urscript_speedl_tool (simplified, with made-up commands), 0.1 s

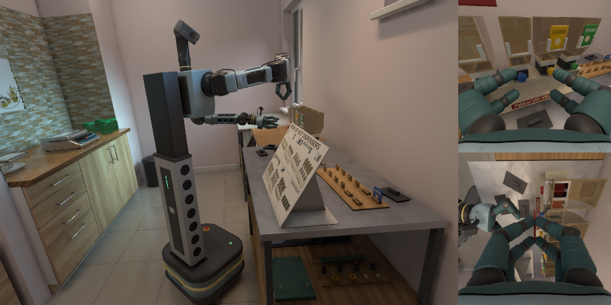R 320 154 1492, 5 100 0, 100 -5 0, 0, tips 19 -6 131, 19 8 131, -19 7 131, -19 -7 131. L 272 298 1438, 93 14 -33, -33 -1 -94, 48, tips 19 32 115, 19 -32 115, -19 -32 115, -19 32 115. Base. Camera 494, -3 30 95, 100 9 0

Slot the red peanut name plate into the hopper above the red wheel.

right: speedl(in_tool([0.004, -0.001, 0.000, 0.00, 0.00, 0.00]), a=5)
right: rq_move(255)
right: set_thumb([0.000, 0.000, 0.000])
right: set_index([0.000, 0.000, 0.000])
right: set_middle([0.000, 0.000, 0.000])
right: set_ring([0.000, 0.000, 0.000])
left: speedl(in_tool([0.000, -0.004, -0.002, 0.00, 0.00, 0.00]), a=5)
left: rq_move(147)
left: set_thumb([0.000, 0.000, 0.000])
left: set_index([0.000, 0.000, 0.000])
left: set_middle([0.000, 0.000, 0.000])
left: set_ring([0.000, 0.000, 0.000])
set_base([0.103, 0.111, 0.00])
